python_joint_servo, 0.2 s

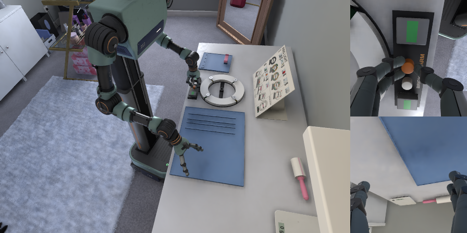R joints -13 10 101 9 -54 -88, 470 -289 137, 55 0 -83, 0 100 0, 126, tips 0 -75 146, 12 74 147, -12 74 147. L joints -36 10 107 8 -69 19, 204 290 49, 3 2 -100, -96 -27 -4, 12, tips 0 16 145, 12 -14 147, -12 -13 147. Torso joints 880. Base. Camera 706 -755 1121, -35 53 -77, 88 47 -8
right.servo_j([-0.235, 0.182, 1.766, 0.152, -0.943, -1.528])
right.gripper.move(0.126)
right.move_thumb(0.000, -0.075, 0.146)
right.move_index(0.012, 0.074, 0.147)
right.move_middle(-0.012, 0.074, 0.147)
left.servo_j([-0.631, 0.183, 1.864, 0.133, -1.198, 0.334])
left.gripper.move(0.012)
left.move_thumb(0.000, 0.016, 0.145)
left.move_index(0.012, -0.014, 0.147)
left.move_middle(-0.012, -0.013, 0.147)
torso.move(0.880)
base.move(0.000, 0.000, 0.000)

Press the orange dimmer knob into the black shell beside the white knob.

left.servo_j([-0.630, 0.182, 1.857, 0.133, -1.192, 0.333])
left.gripper.move(0.000)
left.move_thumb(0.000, 0.004, 0.141)
left.move_index(0.012, -0.004, 0.143)
left.move_middle(-0.012, -0.004, 0.144)
